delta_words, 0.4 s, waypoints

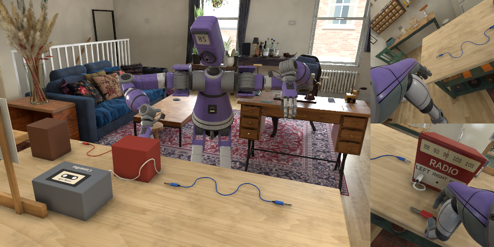R -170 629 1305, 24 97 -9, -36 1 -93, 14, tips 17 27 107, 17 67 108, 6 44 74, -10 40 66. L 470 403 1297, 0 100 0, 12 0 99, 96, tips 15 12 123, 21 -106 124, 4 -106 125, -13 -107 122. Base. Camera 646, 0 34 94, 100 0 0

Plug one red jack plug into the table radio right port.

R right 5 down 16 near 2 cw 1 close 6t500504500i500495500m500500500r500500500 L right 0
